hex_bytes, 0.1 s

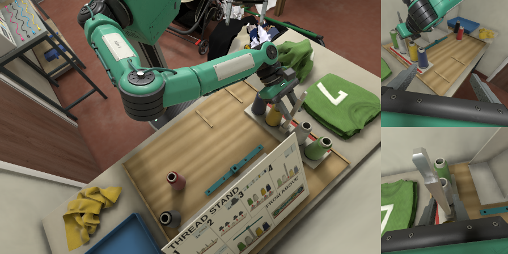R 232 613 322, 48 65 -59, -78 1 -62, 33. L 109 516 661, -25 41 -88, -95 7 30, 110. Camera 769, -15 89 43, 99 17 0

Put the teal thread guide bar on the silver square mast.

7F681075D800800800B24800800800800800800000
